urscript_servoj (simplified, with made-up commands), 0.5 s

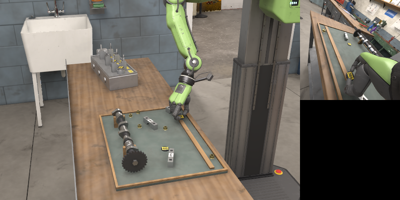R joints -59 83 104 -41 123, 279 -533 886, 0 0 -100, 68 -74 0, 13, tips 18 27 107, 18 65 108, 6 45 63, -11 43 56. Torso joints 826. Base. Camera 1485 -876 1562, -89 16 -43, 18 98 -1
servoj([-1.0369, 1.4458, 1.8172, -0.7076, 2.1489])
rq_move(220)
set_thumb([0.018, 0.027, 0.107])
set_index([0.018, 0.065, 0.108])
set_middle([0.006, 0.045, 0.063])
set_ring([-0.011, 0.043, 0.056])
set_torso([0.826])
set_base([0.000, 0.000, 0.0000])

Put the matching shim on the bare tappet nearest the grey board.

servoj([-1.0219, 1.4246, 1.8123, -0.7042, 2.1228])
rq_move(255)
set_thumb([0.017, 0.029, 0.105])
set_index([0.018, 0.061, 0.106])
set_middle([0.006, 0.044, 0.066])
set_ring([-0.011, 0.041, 0.059])
set_torso([0.865])
set_base([0.000, 0.000, 0.0003])
